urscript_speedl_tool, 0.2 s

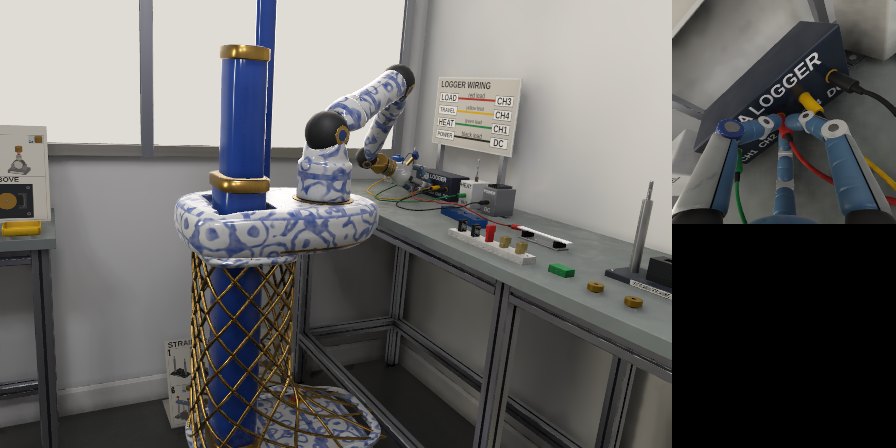R 341 297 1926, 89 35 28, -18 85 -49, 8, tips 0 -11 144, 10 5 143, -10 9 145. Base. Camera 1190, 2 23 97, 100 -7 0

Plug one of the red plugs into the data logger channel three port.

speedl(in_tool([-0.015, 0.014, 0.011, 0.00, 0.00, 0.00]), a=5)
rq_move(224)
set_thumb([0.000, 0.000, 0.000])
set_index([0.000, 0.000, 0.000])
set_middle([0.001, 0.006, 0.005])
set_base([0.000, 0.000, 0.00])
